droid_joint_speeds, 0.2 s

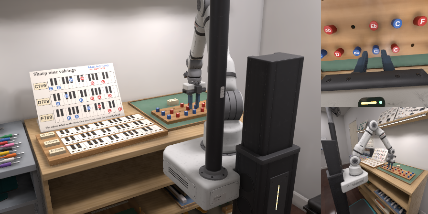R joints 21 27 117 0 37 -21, 488 -165 66, -1 1 -100, -1 -100 -1, 31. Torso joints 495. Base. Camera -757 701 586, 83 -45 -33, -48 -88 -2

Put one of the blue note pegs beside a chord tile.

[0.03, 0.08, -0.04, 0.00, -0.04, -0.03, 0.72, 0.000, 0.000, 0.000, 0.00]
